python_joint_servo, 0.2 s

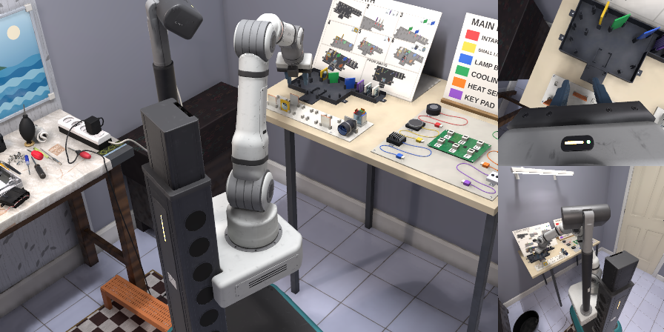R joints -40 12 107 2 36 -5, 484 354 882, 31 30 -90, 69 -72 0, 44. Torso joints 273. Base. Camera -693 -1308 1968, 41 71 -57, 84 -54 -7
arm.servo_j([-0.697, 0.209, 1.871, 0.038, 0.621, -0.094])
arm.gripper.move(0.044)
torso.move(0.273)
base.move(0.000, 0.000, 0.000)

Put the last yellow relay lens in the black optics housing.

arm.servo_j([-0.784, 0.128, 1.978, -0.210, 0.624, 0.436])
base.move(0.000, 0.000, -0.001)
